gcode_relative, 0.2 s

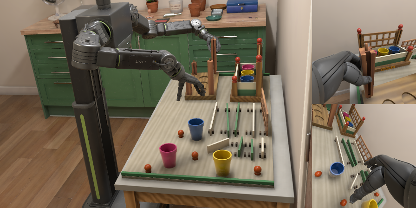R 481 -279 263, 0 0 -100, 77 64 0, 81, tips 13 -10 103, 18 89 104, 3 90 105, -11 90 102, -24 88 86. L 476 521 186, 14 -60 -79, -99 -13 -8, 20, tips 13 -23 105, 18 -55 107, 3 -55 108, -8 -34 56, -18 -33 50. Base. Camera 780 -1673 910, -27 86 -43, 96 26 -10

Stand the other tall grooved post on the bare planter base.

T2 G91 G1 X0.7 Y-0.5 Z-3.7 A0.0 B0.0 C0.0 S5.6
